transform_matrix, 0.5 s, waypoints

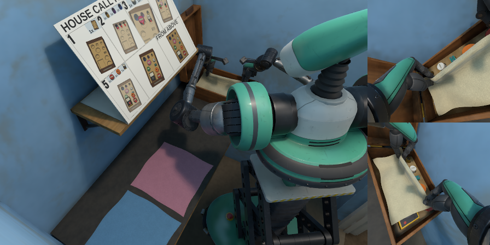R 518 40 109, -10 15 -98, 99 5 -9, 0, tips 12 47 124, 22 45 124, 6 59 125, -10 43 56, -22 41 51. L 626 206 100, 5 12 -99, -87 50 2, 0, tips 14 -40 125, 26 -48 125, 7 -52 126, -10 -43 56, -22 -42 51. Base. Camera -401 409 912, 65 -4 -76, -9 -100 -3
right matrix: -0.040 0.995 -0.096 0.518 0.988 0.054 0.148 0.040 0.152 -0.089 -0.984 0.109; gripper: 0.000; thumb: 0.012 0.047 0.124; index: 0.022 0.045 0.124; middle: 0.006 0.059 0.125; ring: -0.010 0.043 0.056; little: -0.022 0.041 0.051
left matrix: -0.499 -0.865 0.047 0.626 -0.857 0.501 0.119 0.206 -0.127 0.019 -0.992 0.100; gripper: 0.000; thumb: 0.014 -0.040 0.125; index: 0.026 -0.048 0.125; middle: 0.007 -0.052 0.126; ring: -0.010 -0.043 0.056; little: -0.022 -0.042 0.051
base: 0.000 0.000 0.000

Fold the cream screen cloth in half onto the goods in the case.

right matrix: -0.006 0.994 -0.111 0.543 0.992 0.020 0.124 0.025 0.125 -0.109 -0.986 0.099; thumb: 0.018 0.075 0.110; index: 0.019 0.033 0.118; middle: 0.005 0.044 0.118; ring: -0.010 0.042 0.056; little: -0.021 0.041 0.052
left matrix: -0.530 -0.842 -0.098 0.647 -0.845 0.515 0.148 0.192 -0.074 0.161 -0.984 0.093; thumb: 0.019 -0.072 0.110; index: 0.019 -0.035 0.119; middle: 0.005 -0.038 0.117; little: -0.021 -0.041 0.052
base: 0.000 0.000 -0.001
